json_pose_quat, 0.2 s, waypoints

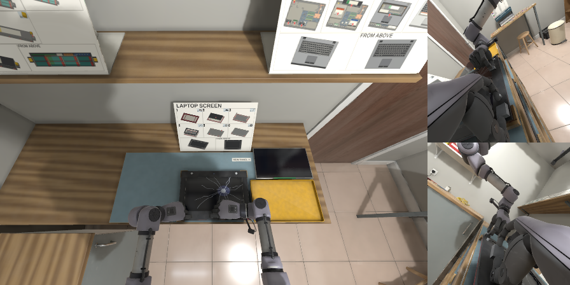R 256 3 56, 0 65 -76, 5 76 65, 10, tips 15 28 108, 22 61 109, 5 46 62, -12 43 55, -28 41 50. L 247 157 45, 0 -7 -100, -19 98 -7, 20, tips 16 -22 108, 23 -70 110, 5 -44 74, -11 -40 66, -27 -38 60. Base. Head 0 64. Camera 222 0 917, 43 0 -90, 0 -100 0
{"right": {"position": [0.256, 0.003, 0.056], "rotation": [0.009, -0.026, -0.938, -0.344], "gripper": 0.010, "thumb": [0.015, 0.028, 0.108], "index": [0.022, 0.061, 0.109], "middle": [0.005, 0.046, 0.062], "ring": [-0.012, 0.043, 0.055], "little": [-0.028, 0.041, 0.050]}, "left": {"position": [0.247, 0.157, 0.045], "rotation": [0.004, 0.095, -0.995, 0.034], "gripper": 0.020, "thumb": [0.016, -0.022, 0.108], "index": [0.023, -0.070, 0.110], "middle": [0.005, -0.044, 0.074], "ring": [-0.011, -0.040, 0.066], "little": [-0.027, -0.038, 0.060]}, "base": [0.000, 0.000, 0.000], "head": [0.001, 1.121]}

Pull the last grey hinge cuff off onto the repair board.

{"right": {"position": [0.257, 0.007, 0.049], "rotation": [0.008, -0.026, -0.939, -0.343], "gripper": 0.000, "thumb": [0.017, 0.038, 0.103], "index": [0.021, 0.050, 0.103], "middle": [0.005, 0.045, 0.063]}, "left": {"position": [0.247, 0.157, 0.036], "rotation": [0.002, 0.095, -0.995, 0.035], "index": [0.023, -0.070, 0.109], "middle": [0.005, -0.043, 0.075]}}
